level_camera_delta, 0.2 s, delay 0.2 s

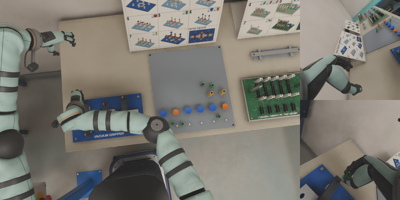R -295 937 157, 0 100 0, -15 0 99, 6, tips 13 29 104, 20 47 105, 5 48 104. L -301 746 311, 0 100 0, -79 0 -62, 50, tips 13 -8 105, 20 -71 106, 5 -71 106. Base. Camera 1042, 0 99 17, 100 0 0

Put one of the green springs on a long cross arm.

R501515499500500500494t501505498i499496499m500498500 L500500500500500500500t500500500i500499500m500499500 B500500500
